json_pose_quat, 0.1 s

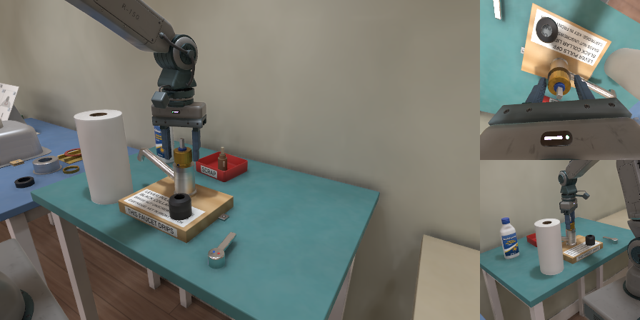R 488 30 133, 0 1 -100, -57 82 1, 56. Camera 100 -495 385, 69 61 -38, 67 -75 1
{"arm": {"position": [0.488, 0.030, 0.133], "rotation": [0.000, -0.300, 0.954, 0.006], "gripper": 0.056}}

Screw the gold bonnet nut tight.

{"arm": {"position": [0.489, 0.030, 0.133], "rotation": [0.002, -0.507, 0.862, 0.003]}}
